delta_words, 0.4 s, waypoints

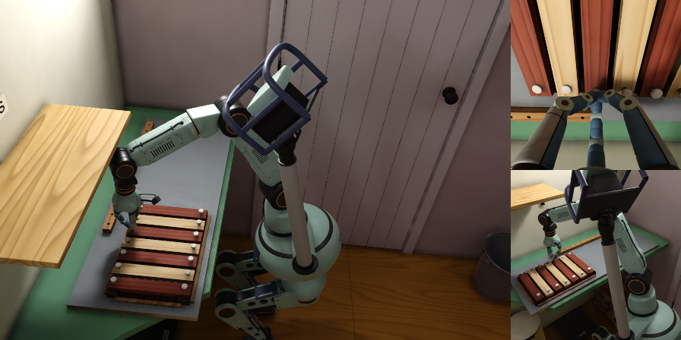R -323 1177 1074, 0 100 0, -55 0 -84, 0, tips 0 -5 147, 6 4 146, -5 4 147. Base. Camera 1262, 4 65 76, 100 -6 0

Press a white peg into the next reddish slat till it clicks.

R down 27 tipaway 0 open 8t500514492i483490489m517489488 B500500500
